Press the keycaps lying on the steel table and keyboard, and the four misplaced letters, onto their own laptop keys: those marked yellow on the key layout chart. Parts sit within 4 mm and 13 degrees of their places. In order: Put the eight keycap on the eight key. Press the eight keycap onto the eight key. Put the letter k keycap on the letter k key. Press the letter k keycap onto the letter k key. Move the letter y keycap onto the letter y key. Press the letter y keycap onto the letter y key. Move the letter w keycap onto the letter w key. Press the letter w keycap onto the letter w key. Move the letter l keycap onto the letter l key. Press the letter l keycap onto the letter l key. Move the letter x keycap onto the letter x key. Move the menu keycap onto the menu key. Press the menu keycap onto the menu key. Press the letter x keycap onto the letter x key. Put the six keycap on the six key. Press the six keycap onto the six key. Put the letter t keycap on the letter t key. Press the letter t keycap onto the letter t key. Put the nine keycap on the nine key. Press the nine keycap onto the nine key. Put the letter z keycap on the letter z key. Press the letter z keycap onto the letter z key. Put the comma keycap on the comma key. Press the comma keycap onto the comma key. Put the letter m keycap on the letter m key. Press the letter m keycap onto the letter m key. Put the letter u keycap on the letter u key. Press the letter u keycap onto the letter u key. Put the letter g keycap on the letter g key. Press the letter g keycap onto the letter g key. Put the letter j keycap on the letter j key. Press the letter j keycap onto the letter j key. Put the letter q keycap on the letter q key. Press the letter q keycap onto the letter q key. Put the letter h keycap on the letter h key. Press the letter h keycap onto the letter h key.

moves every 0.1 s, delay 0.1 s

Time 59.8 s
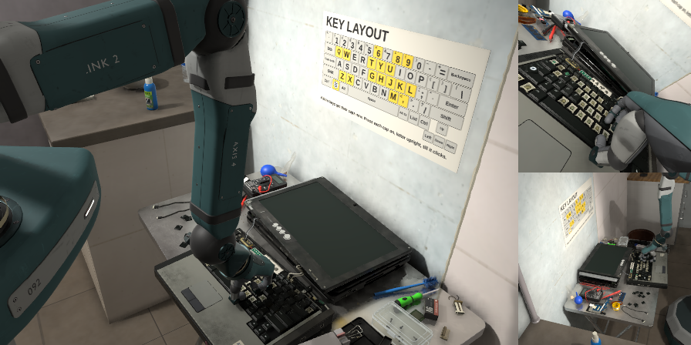C531 R495668407489599500580509559014t517526606i517567607m506543574e484525390

hold
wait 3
R499499500i499502502
R500497500
R503495501
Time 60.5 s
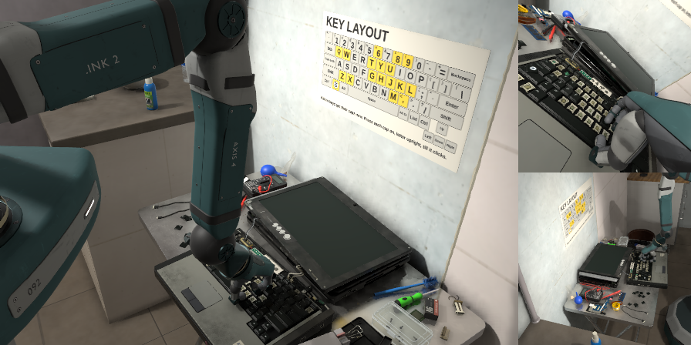C531 R495667407489599500580509559014t517526606i517568608m506543574e484525390

R505494501
R503496500i500500499
R501498500i500499499
hold
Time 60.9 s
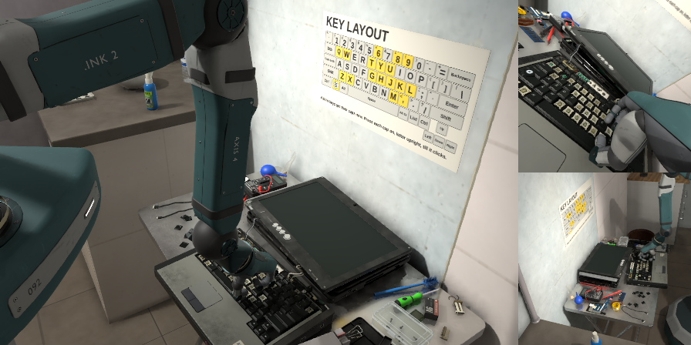C531 R496665407489599500580509559015t517526606i517569609m506543574e484523389

hold
hold
R492494517503501502500
R484489535506502504500
R480492543507502504500
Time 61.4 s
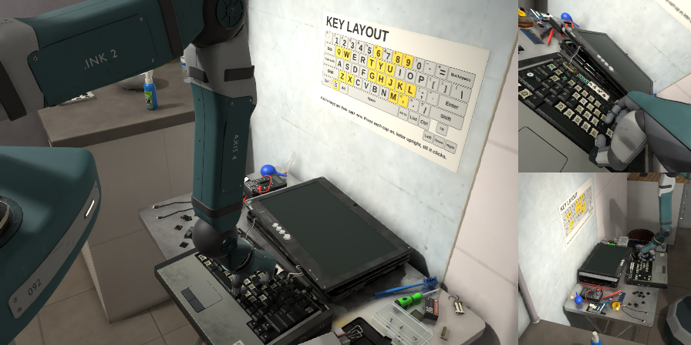C531 R495664410487599502580509559015t517526606i517568608m506543574e482522391

R480499545507501504500
R480506544507502505500
R480510540507502505500
R487508525505501502500
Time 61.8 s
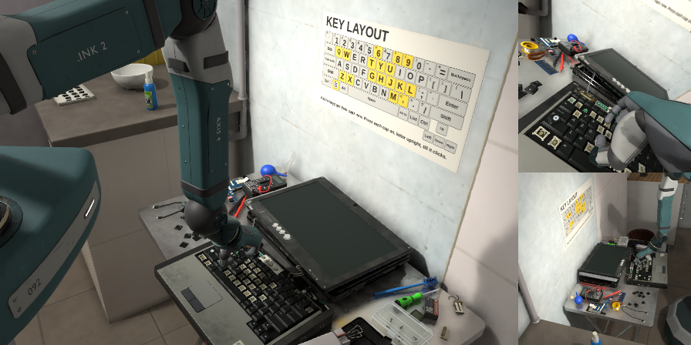C531 R487663430481597512581509557015t517526606i517568608m506543574e472522400

hold
hold
R499499500
hold
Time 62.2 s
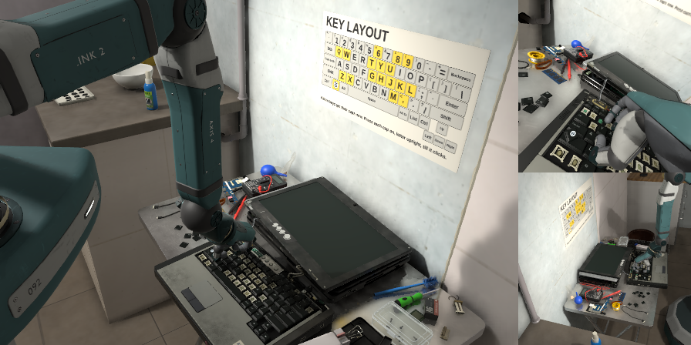C531 R483665436479596517582508557015t517526606i517568608m506543574e469526403

hold
hold
R500503500
R499506500
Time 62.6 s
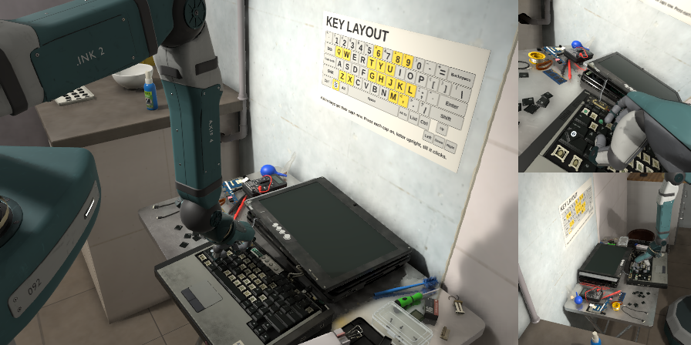C531 R483665436479596517582508557015t517526606i517568608m506543574e469525403

R499506500
R499504500
R499502499
R499501499
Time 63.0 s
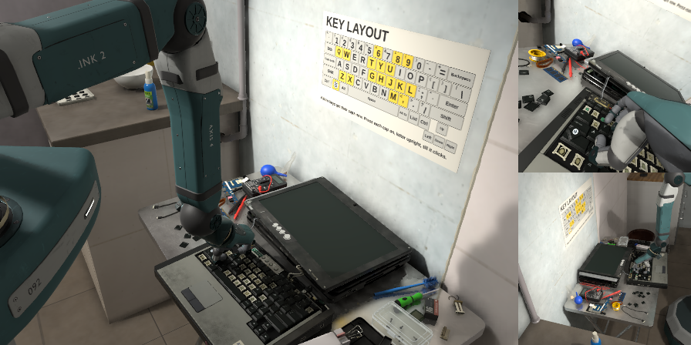C531 R483668436479596517582508557015t517526606i517568608m506543574e469528403

R499501498
R498501498
R498500499
Rt500499501
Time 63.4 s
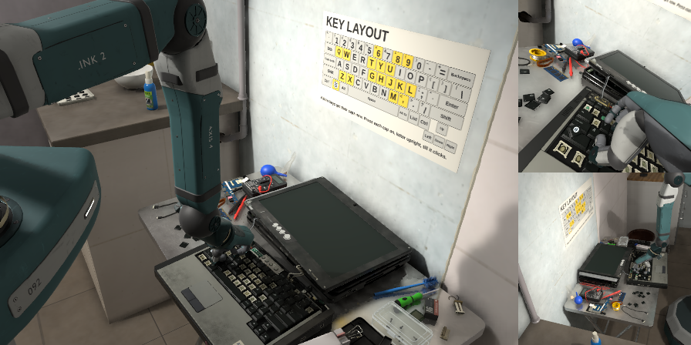C531 R482668436479596517582508557014t517527606i517568608m506543574e469528403

hold
R499500499500500500500i500499499
Rt500499501
Ri500498499
R500499500
R500498500i501497499
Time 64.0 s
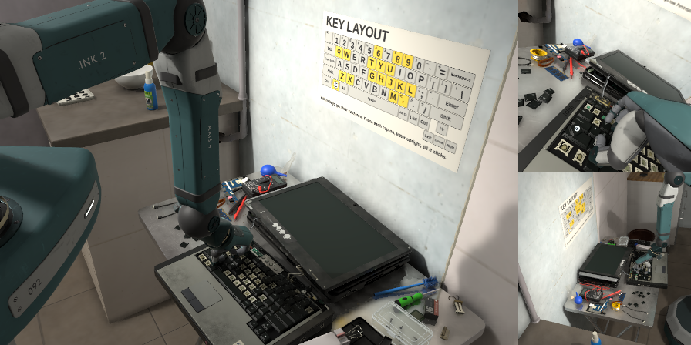C531 R482668436479596517582508557015t517526607i517569608m506543574e469528403

R500498500t499499500
R500498500
Rt500500499
hold
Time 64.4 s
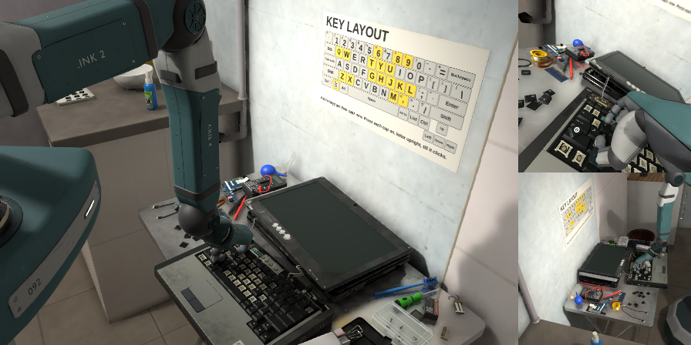C531 R482667436479596517582508557015t517525607i518567607m506543574e469527403

R500501499i499500500
Ri499501500
hold
R501500501
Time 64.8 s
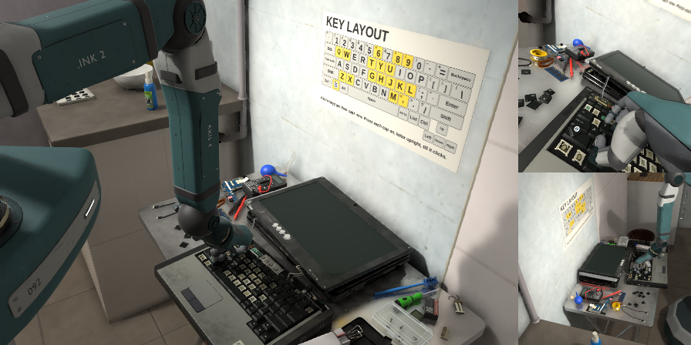C531 R482667436479596517582508557015t517526606i517567607m506543574e469527403

R502500502
R502500502
R502496501
R502493501
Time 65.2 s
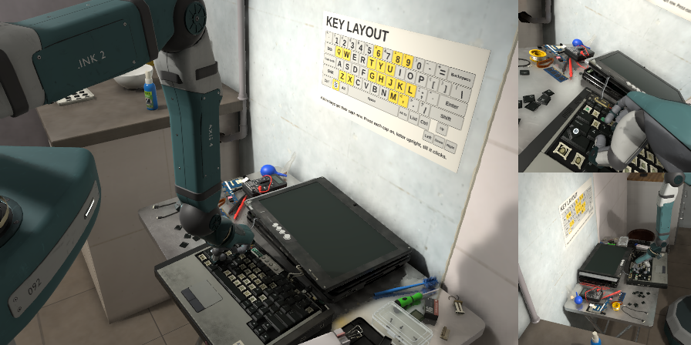C531 R483667436479596517582508557015t517526606i517568607m506543574e469527403

R501494500
hold
hold
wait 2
R502502501504498495500
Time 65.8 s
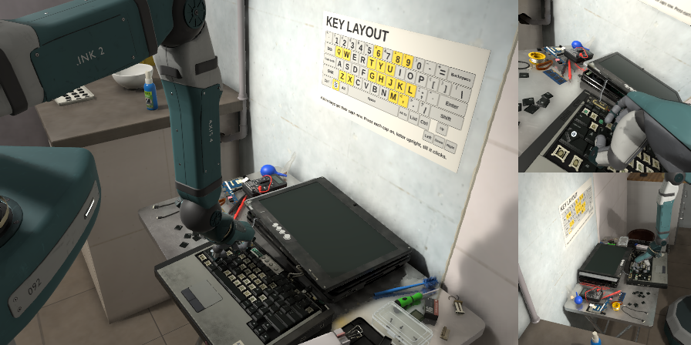C531 R483665436479596517582508557015t517526606i517568607m506543574e469525403

R504503501508495490500
R503505500506496492500
R501505500
R501503501
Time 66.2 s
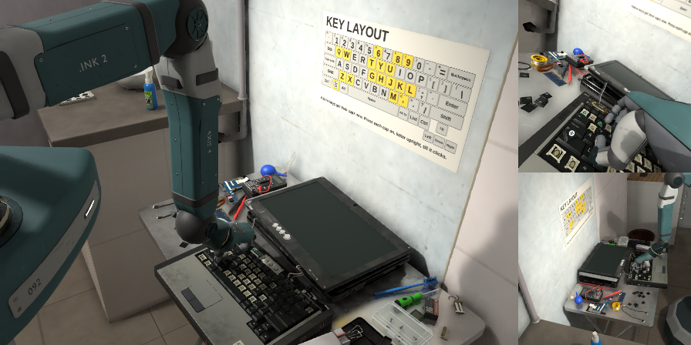C531 R485667437488597523579496561015t517526606i517568607m506543574e470530403

R502501502
R503500502
R503500501
R503500501
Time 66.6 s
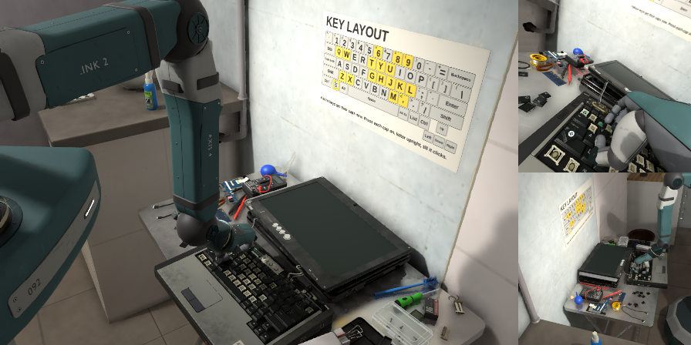C531 R485667438488596523579495561015t517526606i517568607m506543574e470531403

R503500502500501500500t500501500
hold
R500500500500500500500
R500501500
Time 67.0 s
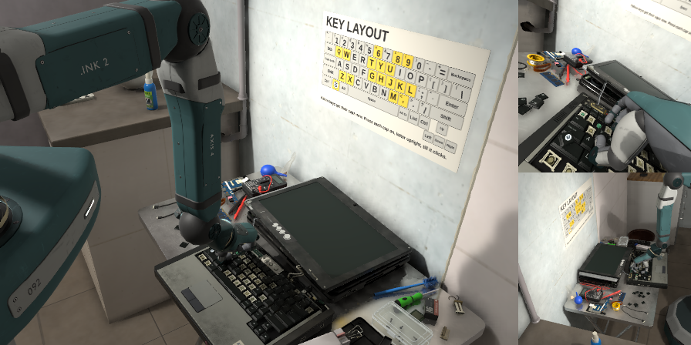C531 R486667438488596524580495560015t517526606i517568607m506543574e470531403

R500501500
R499500499t500500501
R498500498
R498500498
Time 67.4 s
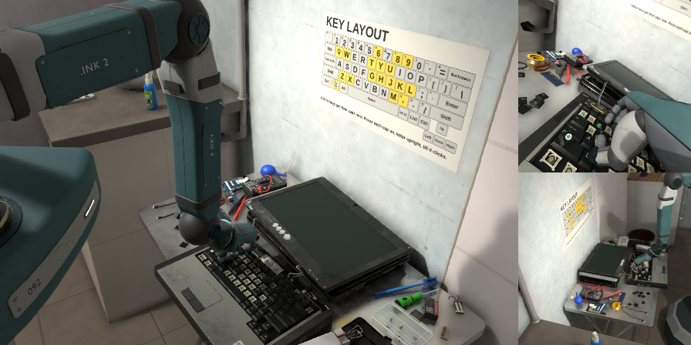C531 R486667438488596523579495561014t517526606i517568607m506543574e470531403

R497500498
R497496498499500501500
R496493497498501503500
R493495494496503506500
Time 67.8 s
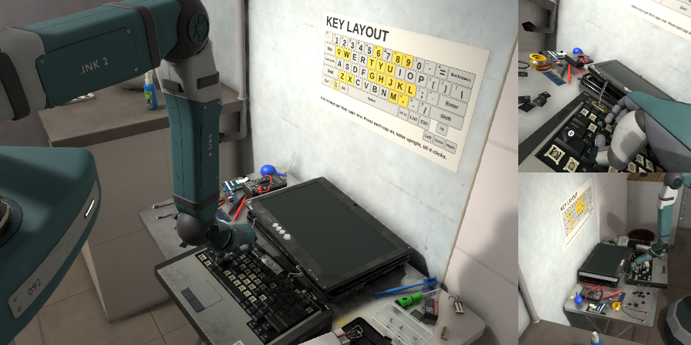C531 R485667437487597523579496561014t517526607i517568607m506543574e470530403

R492498492494504508500
R495499495495503506500t500500499
hold
hold
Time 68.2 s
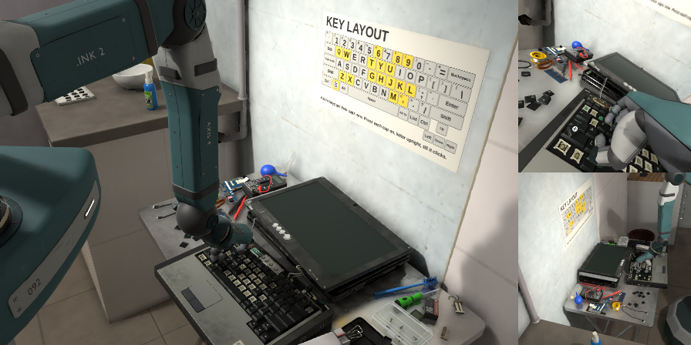C531 R482665434479596517582508557014t517526607i517568607m506543574e469526403

hold
hold
R505501504501496496500
R509503507503494492500
R506506505502496494500
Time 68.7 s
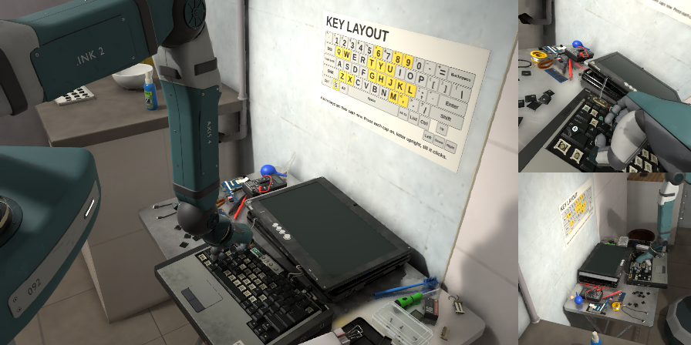C531 R483666435481597517581506559014t517526606i517568607m506543574e469526403

R502507501
R500504500
hold
hold
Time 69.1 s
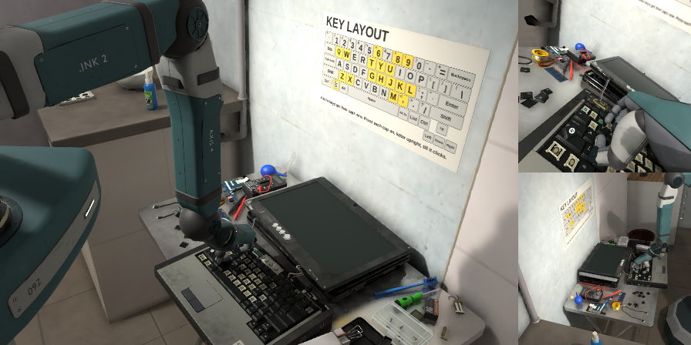C531 R485668437485597518579501562014t517526606i517568607m506543574e470529403

Rt500504500i500495500
hold
hold
Rt500503500i500495500
Ri500495500
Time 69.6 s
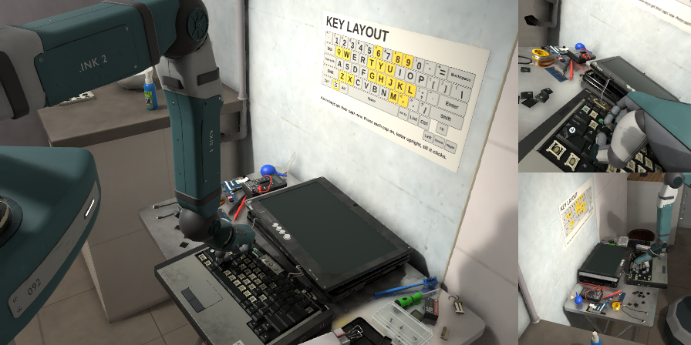C531 R485668436485597518579501562009t517530606i518564608m506543574e470529403

hold
Rt500502500i500495500
Rt500499500i500499499
Rt500500499i500498499m500500498
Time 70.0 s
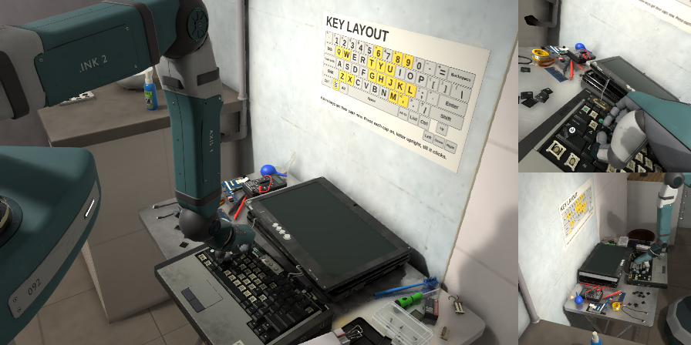C531 R485668436485597518579501562005t517531606i518560608m506543574e470529403

Rm501500497
Rt500502500i500497499
Rm500500497
hold
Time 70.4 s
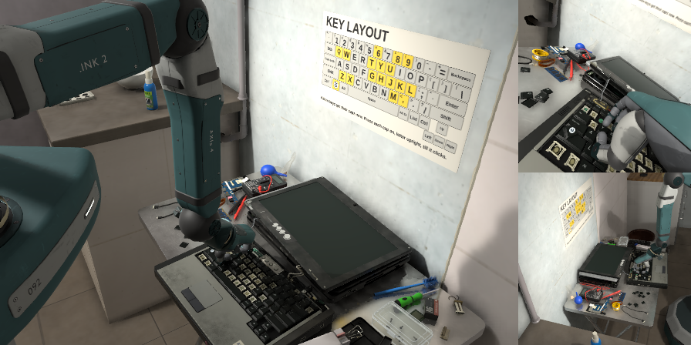C531 R485668436485597518579501562006t517531606i518560608m507543572e470529403

hold
hold
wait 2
R500497500
R500493500
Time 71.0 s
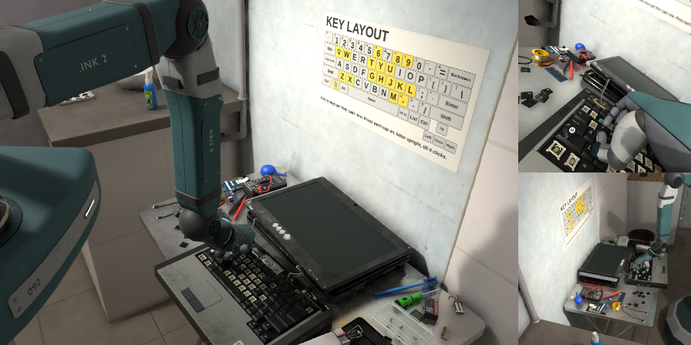C531 R485668436485597518579501562005t517532607i518560608m506543570e470529403

R500484500
R500478500
R500486500
R500496500
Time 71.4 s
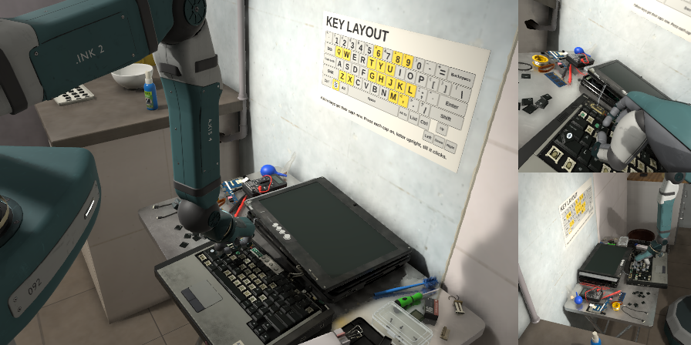C531 R485662436485597518579501562005t517532607i518560608m506543570e469523402

hold
hold
R512500485499501498500
R524501471497502496500
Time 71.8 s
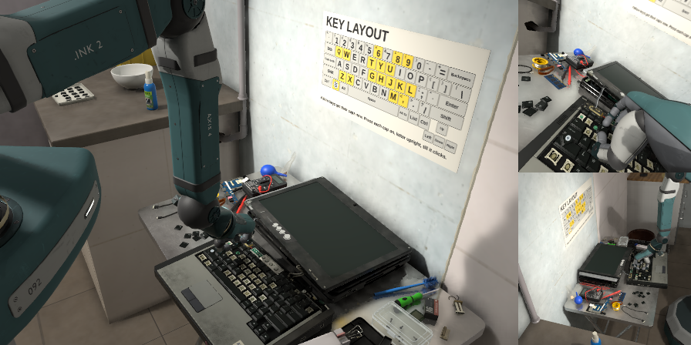C531 R485661436485597518579501562005t517532607i518560608m506543570e469522402

R527508466496502496500
R524514469496502496500
R515510481
R506504492
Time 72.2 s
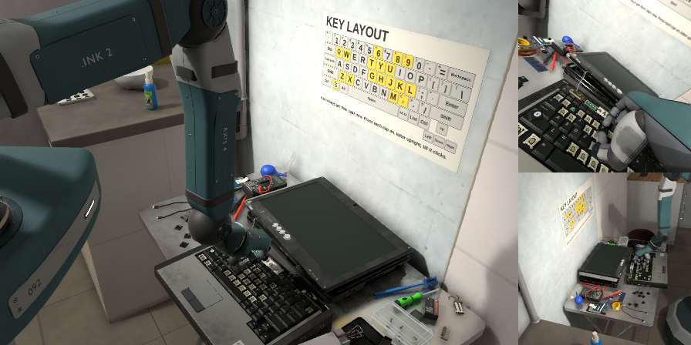C531 R495664424491599513581499559005t517532607i518560608m506543570e478525396

hold
R501500500500500500500
hold
hold
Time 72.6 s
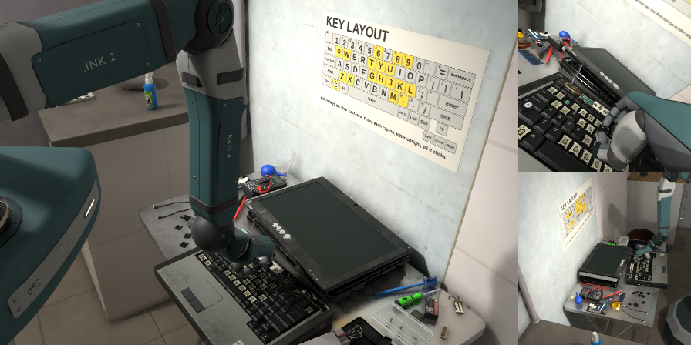C531 R497665422492599513581499559005t517532607i518560608m506543570e479526395

hold
R500503499499498499500
R500507499498497498500
R500507499
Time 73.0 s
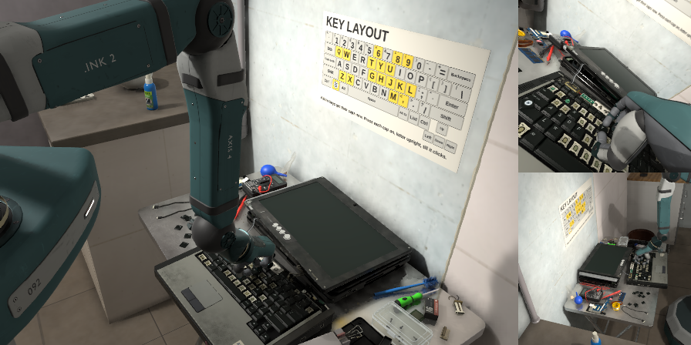C531 R497666421493599511580499560005t517532607i518560608m506543570e479526395

R500505500
hold
Ri500498499
hold
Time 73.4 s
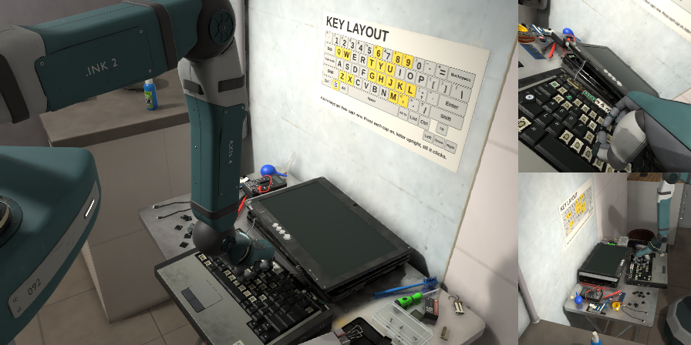C531 R497668421493599511579499561004t517532606i518559608m506543570e480528395

hold
Ri500499500
Ri500500501
Rt500497500i500502500
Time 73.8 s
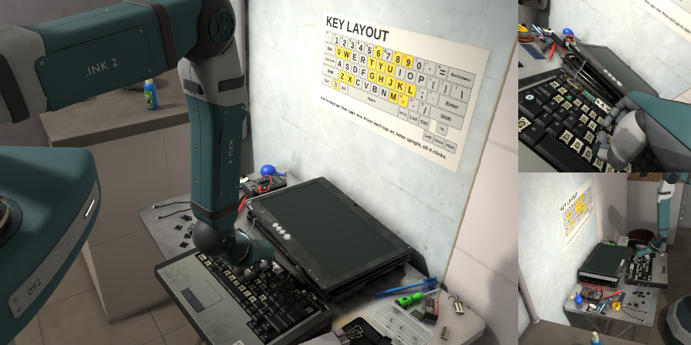C531 R497668421493599511579499561003t517533606i518559608m506543570e480528395

Rt500495500i500505499
Rt499491500i499509499m500500501
Rt500494501m500500502
Rt500498500m500500504
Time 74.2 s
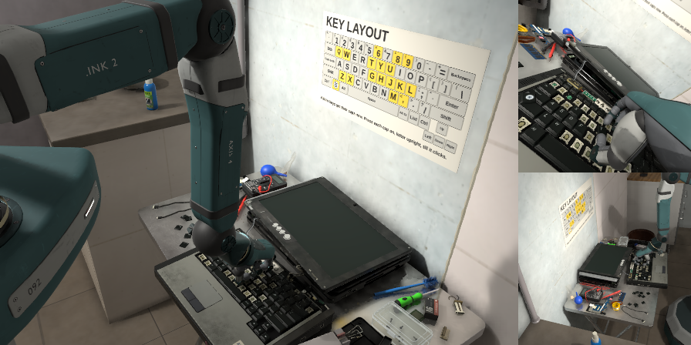C531 R497668421493599511579499561013t517526606i518565607m506543570e480528395

hold
hold
hold
R499498500500500500500
R499494499
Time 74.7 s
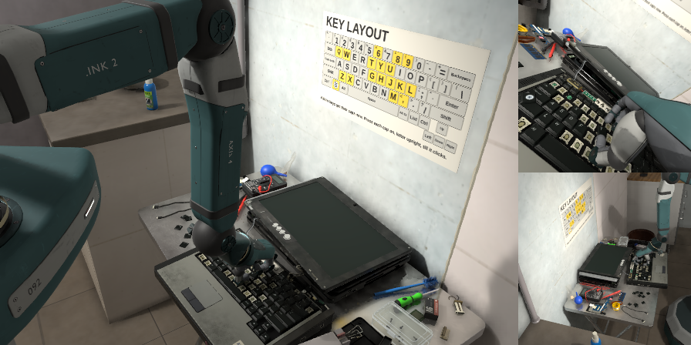C531 R497668421493599511579499561015t517526606i517568607m506543574e480528395

R497493497498501502500m500501501
R493495493495502506500
R492497493495502506500
hold
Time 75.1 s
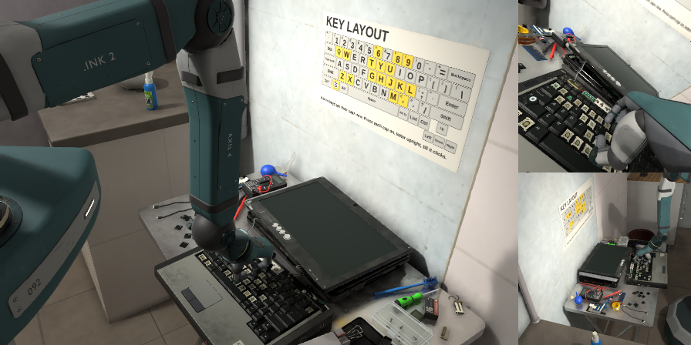C531 R495665420489599508580504560015t517526606i517568607m506544574e479524395

R499500499499500501500
hold
hold
hold
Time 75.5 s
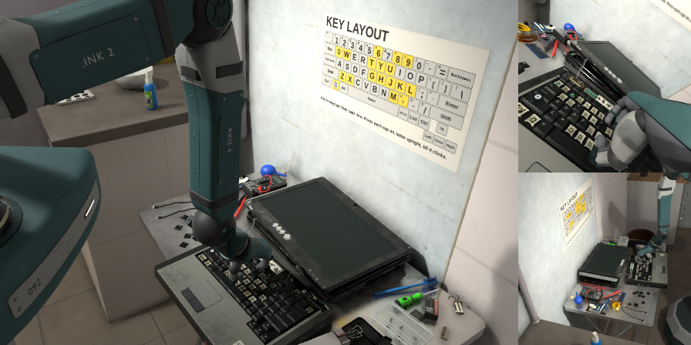C531 R494665419486599505580508559015t517526606i517568607m506544574e479523395

R501500502499494496500
R503500503497488492500
R503500504496486491500
R502500504496486491500
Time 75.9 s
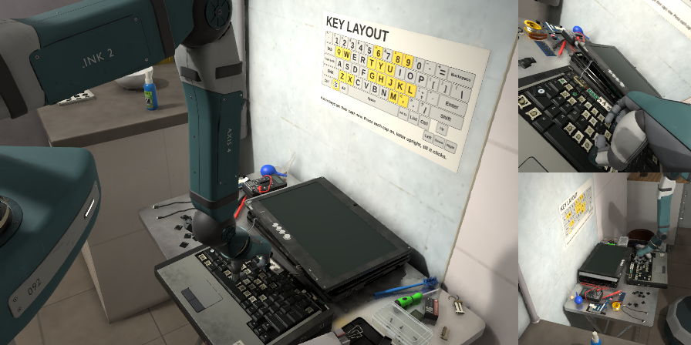C531 R495665419493600501573504568015t517526606i517568607m506544574e479524395

R502501503496486491500
R502503503496487492500
R502506502497492495500
R501507501499497498500
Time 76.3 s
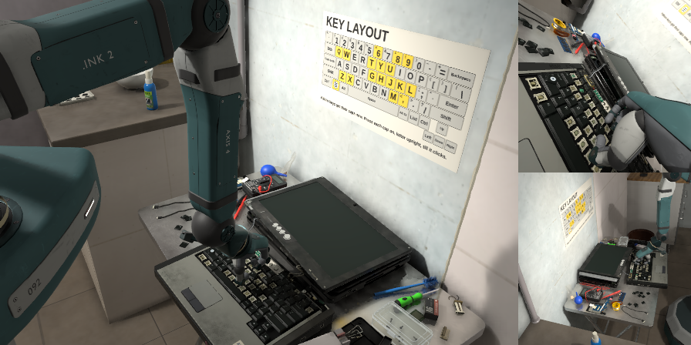C531 R496666421506600495558500581015t517526606i517568607m506544574e478525396

R500505500
hold
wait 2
Rt500505500i500495500
hold
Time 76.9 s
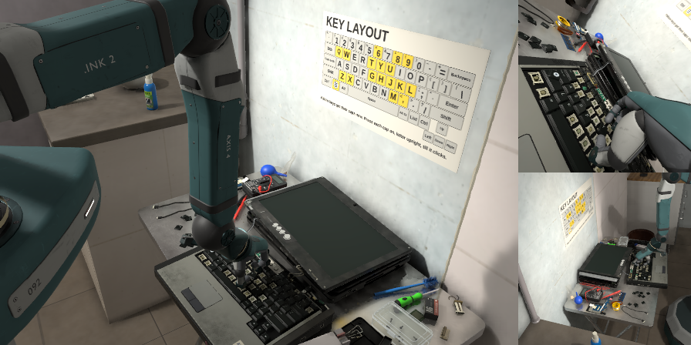C531 R496668421507600495557500582015t517526606i517568607m506544574e478527396

hold
Ri500495500
Rt500501500i500495500
Rt500497500i501495500
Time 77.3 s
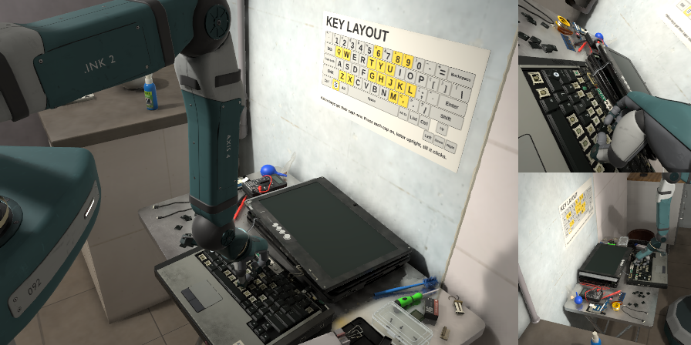C531 R496668421507600495557500582008t517531606i518563608m506544574e478527396

Rt500496500i501495500
Rt500499500i500499500
Rt500503499i500498498m500500498
Rm500500497
